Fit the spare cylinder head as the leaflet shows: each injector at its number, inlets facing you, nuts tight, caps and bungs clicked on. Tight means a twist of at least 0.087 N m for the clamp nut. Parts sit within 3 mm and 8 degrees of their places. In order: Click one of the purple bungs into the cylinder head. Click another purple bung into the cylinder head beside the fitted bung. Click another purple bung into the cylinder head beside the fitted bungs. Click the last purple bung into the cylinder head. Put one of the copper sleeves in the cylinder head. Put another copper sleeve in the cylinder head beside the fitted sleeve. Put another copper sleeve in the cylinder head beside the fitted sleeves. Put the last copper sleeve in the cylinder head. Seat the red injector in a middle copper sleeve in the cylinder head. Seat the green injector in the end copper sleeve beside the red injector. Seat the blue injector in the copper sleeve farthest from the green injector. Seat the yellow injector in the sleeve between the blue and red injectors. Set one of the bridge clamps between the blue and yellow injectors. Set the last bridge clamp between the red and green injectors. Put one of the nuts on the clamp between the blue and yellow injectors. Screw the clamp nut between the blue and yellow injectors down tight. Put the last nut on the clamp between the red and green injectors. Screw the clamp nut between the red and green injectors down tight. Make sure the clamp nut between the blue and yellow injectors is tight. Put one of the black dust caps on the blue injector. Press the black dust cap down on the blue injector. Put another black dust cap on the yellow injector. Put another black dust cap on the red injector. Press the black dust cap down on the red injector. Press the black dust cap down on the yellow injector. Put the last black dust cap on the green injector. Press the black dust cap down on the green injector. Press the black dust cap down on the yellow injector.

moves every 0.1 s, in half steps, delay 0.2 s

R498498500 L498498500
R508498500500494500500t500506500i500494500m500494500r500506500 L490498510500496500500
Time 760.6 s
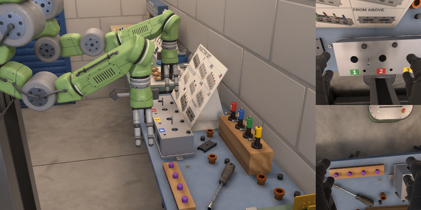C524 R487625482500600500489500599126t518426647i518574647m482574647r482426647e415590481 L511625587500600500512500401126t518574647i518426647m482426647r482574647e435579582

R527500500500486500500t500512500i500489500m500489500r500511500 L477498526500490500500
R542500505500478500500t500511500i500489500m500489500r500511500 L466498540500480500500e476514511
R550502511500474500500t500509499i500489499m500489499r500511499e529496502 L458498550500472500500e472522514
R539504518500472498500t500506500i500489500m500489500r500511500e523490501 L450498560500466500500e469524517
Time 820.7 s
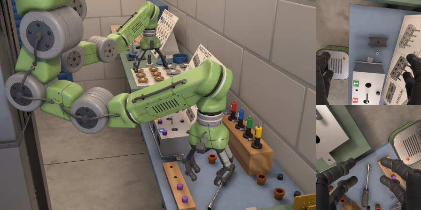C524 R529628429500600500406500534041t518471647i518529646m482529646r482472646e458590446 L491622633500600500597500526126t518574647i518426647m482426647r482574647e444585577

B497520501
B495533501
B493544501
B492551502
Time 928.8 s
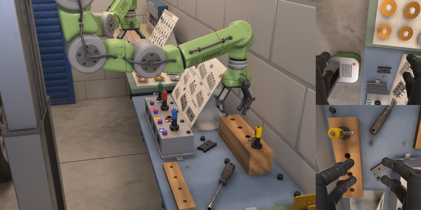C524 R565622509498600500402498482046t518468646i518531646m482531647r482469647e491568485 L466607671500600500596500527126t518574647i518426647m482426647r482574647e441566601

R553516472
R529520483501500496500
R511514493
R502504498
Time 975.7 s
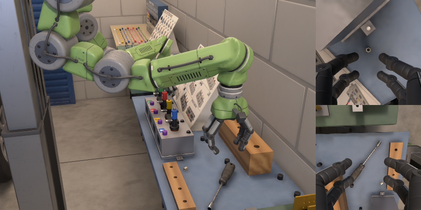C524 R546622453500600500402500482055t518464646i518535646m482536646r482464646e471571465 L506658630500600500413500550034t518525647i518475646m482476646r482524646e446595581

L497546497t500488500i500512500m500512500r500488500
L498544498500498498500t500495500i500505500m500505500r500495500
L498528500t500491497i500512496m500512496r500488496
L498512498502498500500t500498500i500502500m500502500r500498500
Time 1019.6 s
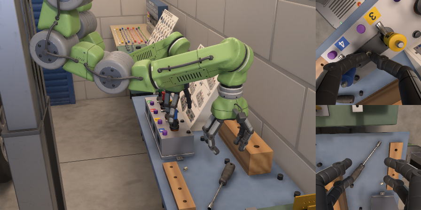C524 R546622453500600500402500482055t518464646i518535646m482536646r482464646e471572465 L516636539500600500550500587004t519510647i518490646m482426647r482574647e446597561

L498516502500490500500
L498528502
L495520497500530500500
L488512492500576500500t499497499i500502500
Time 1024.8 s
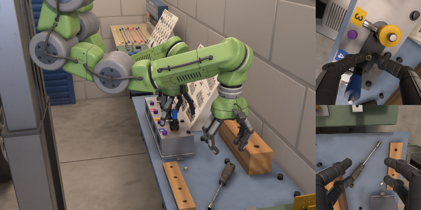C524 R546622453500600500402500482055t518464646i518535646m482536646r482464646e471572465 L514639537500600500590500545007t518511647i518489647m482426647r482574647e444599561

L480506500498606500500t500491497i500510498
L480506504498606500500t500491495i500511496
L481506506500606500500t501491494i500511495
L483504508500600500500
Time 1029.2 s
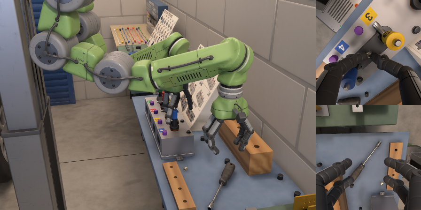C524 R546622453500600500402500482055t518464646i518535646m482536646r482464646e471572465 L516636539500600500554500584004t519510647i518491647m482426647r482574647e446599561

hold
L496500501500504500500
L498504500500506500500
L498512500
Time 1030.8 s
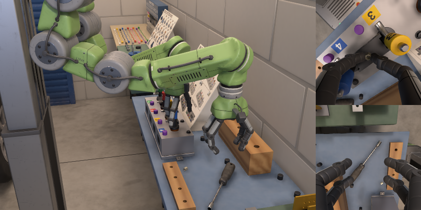C524 R546622453500600500402500482055t518464646i518535646m482536646r482464646e471572465 L516639539500600500552500585005t519509647i518488647m482426647r482574647e446599561

Lt501478487i500516493
hold
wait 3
L492502493500518500500
L490502492500538500500
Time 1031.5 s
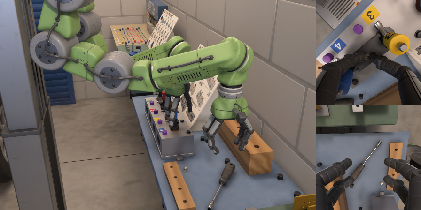C524 R546622453500600500402500482055t518464646i518535646m482536646r482464646e471572465 L516639539500600500553500585004t519507646i518487647m482426647r482574647e446599561

L488502490500546500500
L488502492500546500500
L486502493498548500500
L486502493498548500500
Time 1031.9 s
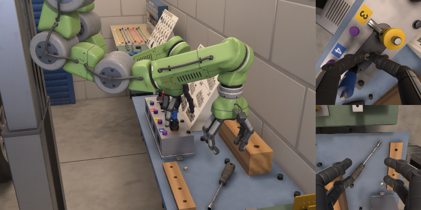C524 R546622453500600500402500482055t518464646i518535646m482536646r482464646e471572465 L516639538500600501570500571004t520507646i518487647m482426647r482574647e445599561

L487502495500548500500
L485502495500548500500
L485502497500546500500
L485502499500544500500
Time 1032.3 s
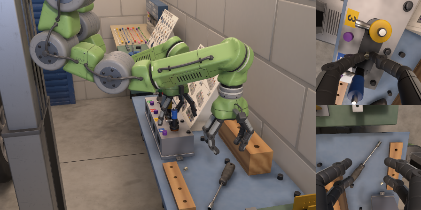C524 R546622453500600500402500482055t518464646i518535646m482536646r482464646e471572465 L515639537500600500590500543004t521507646i518487647m482426647r482574647e444599561

L487494499500528500500
L492486500
L494474499498500500500
L492464500
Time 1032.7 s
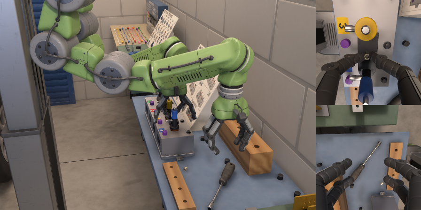C524 R546622453500600500402500482055t518464646i518535646m482536646r482464646e471572465 L513639536500600500599499516005t521507646i518487647m482426647r482574647e443599561

L494460501500498500500t498508504
L498454502500496500500
L502446502t498507503
L500438502t499501501
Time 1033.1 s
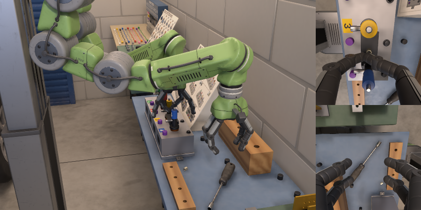C524 R546622453500600500402500482055t518464646i518535646m482536646r482464646e471572465 L512633536501600500599500516000t520499642i518489647m482426647r482574647e444597561

L498446500
L498470500
L498490500
L498498500500498500500
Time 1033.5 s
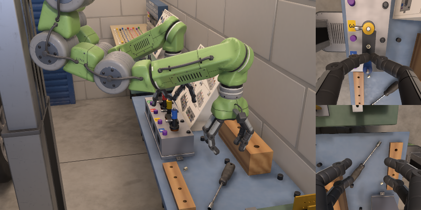C524 R546622453499600500402500482055t518464646i518535646m482536646r482464646e471572465 L513621536500600500598500517000t518508647i518496645m482426647r482574647e445587561

hold
L498500500500500500500
hold
Rt500499500i500501500 L498498500
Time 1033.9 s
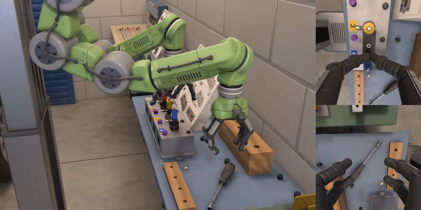C524 R546622453500600500402500482055t518464646i518535646m482536646r482464646e471572465 L513620536500600500598500518000t518509647i518496644m482426647r482574647e445586561

Rt500494502i500506502m500506502r500494502
Rt500482503i500518503m500518503r500482503
Rt500470502i500530502m500530502r500470502
Rt500472499i500532498m500531498r500469498
Rt500479497m500522497r500478497
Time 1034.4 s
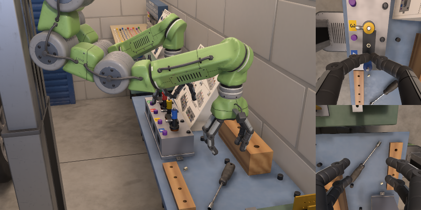C524 R546622453500600500402500482068t518457649i518542648m482542648r482458648e471572465 L513620536500600500598500518000t518509647i518496644m482426647r482574647e445586561

hold
Ri500504499
hold
hold
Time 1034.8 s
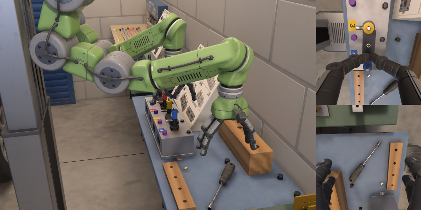C524 R546622453500600500402500482126t518427647i518573647m482574647r482426647e471572465 L513620536500600500598500518000t518509647i518496644m482426647r482574647e445586561

R491506514500510500500t500506500i500496500m500497500r500503500 Lt500512500i500489501m500524503r500476503
R482514531500518500500t500511500i500491500m500492500r500509500 L499500504t500523500i500468502m500538500r500462500
R476520540500524500500t500512500i500488500m500489500r500512500 L505500521t500522500r500467499e501492504
R475522543500526500500t500509500i500488500m500489500r500511500 L513500540t500517499r500482497
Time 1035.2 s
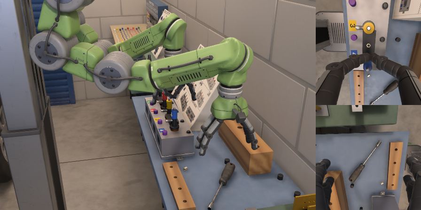C524 R545622454500600500401500484126t518427647i518573647m482573647r482426647e470572466 L513620536500600500598500518000t518510647i518496644m482430648r482570648e445586561

R475522543500528500500t500506500i500488500m500490500r500510500 L523500565500498500500
R475522544500528500500t500505500i500488500m500490500r500510500 L529500584t500504500
R475522544500526500500t500505500i500488500m500489500r500510500 L530500598
R477522542500526500500t500506499i500488498m500490499r500510499 L527500603502498500500
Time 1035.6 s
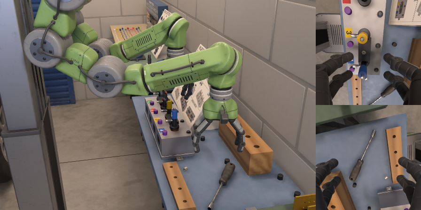C524 R540628464500600500400500506099t518441647i518556647m482559647r482442647e463577469 L517620547500600500598500519055t518535646i518465647m482464647r482537647e447584563

R477522542500526500500t500507499i500488493m500489498r500511498 L518500607
R475522543502526500500t500507499i500487488m500489493r500511493 L503500608502498498500
R475524543502528500500t500508500i500488486m500487488r500513488 L489498609
R475522543500528500500t500509497i500489490m500487486r500512486 L479498607502498500500
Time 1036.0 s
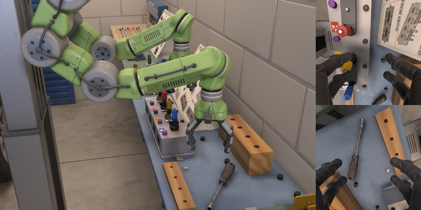C524 R536632472500600500403500523079t518448646i518543644m482547646r482453646e460580470 L522621566499600500598501519056t518536647i518464646m482464647r482537646e449583566

R475522543500526500500t500509493i500490495m500489490r500511490 L470500605
R475522543502526500500t500509490i500490499m500490495r500510495 L466500604502498500500
R477522542502526500500t500512487i500495499m500491498r500510498 L461500603
R477522542500528500500t500511491i500496500m500494500r500506500 L459500599502498500500
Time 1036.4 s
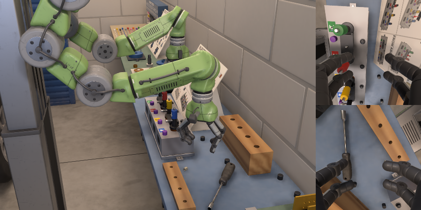C524 R531637481500600500409500542053t518459643i518528631m482531632r482469632e455583470 L518621589500600499598500521056t518536647i518464646m482464647r482537646e447582571

R476524540500528500500t500508495i500498500m500495500r500505500 L452500597
R476522540502526500500t500506498r500502500 L446500596502498502500
R478520538502524500500t500505500 L443500595
R480516531500520500500t500504500 L440500591
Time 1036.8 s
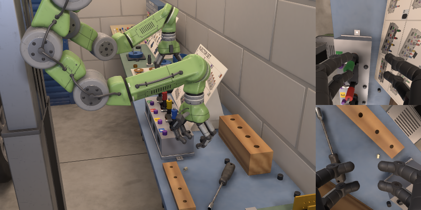C524 R526642490500600499420500560034t518472631i518522631m482523631r482478631e452586471 L510621610501600499598499522056t518536647i518464646m482464647r482537646e445581575

R487510517500512502500t500504499i500496498m500497498r500504498 L438500588502498500500
Rt500502500i500499500m500501500r500501500 L433498585
R500500498502500500500m500501500 L428498582502498502500
R500498498i500502501r500498501 L425500578502498502500
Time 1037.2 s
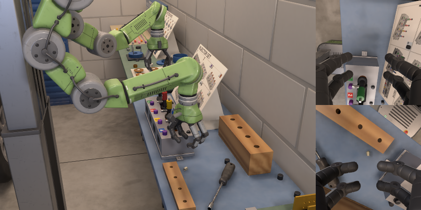C524 R523646497500600499429500571027t518478631i518521630m482520630r482479630e450588470 L497621630501600499597500523056t518536647i518464646m482464647r482537646e443580580

L422500575
Ri500501500r500499500 L420500571502498502500
L418500563502496502500
L421500550
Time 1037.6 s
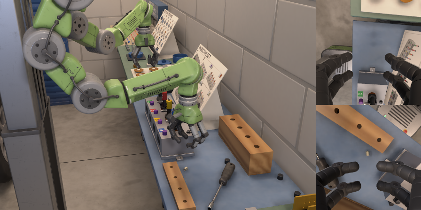C524 R523646497500600500429500571026t518479631i518521631m482521630r482479631e450588470 L482622648501600499597499524056t518536647i518464646m482464647r482537646e441579585

L434498535
L453498521
L475498508
Le497466497
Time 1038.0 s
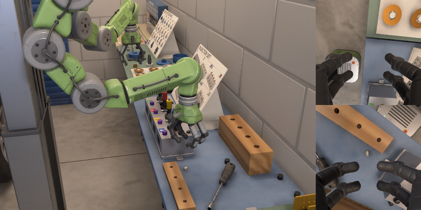C524 R523646497500600500429500571026t518479631i518521631m482521630r482479631e450588470 L466622659501600500597499526056t518536647i518464646m482464647r482537646e438577590

L498498498500498500500
hold
hold
hold
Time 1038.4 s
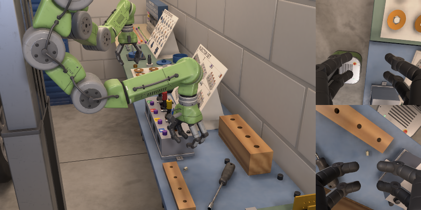C524 R523646497500600500429500571026t518479631i518521631m482521630r482479631e450588470 L463622661500600500597500526056t518536647i518464646m482464647r482537646e438577590

hold
L499498496
L499498494
hold
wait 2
